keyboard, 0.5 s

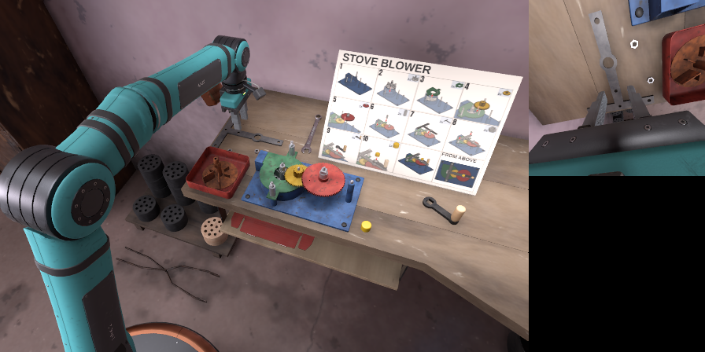R -124 717 803, 0 100 -1, -38 -1 -93, 38. Camera 1583, -6 77 63, 100 7 0

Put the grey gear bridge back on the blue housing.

> f1
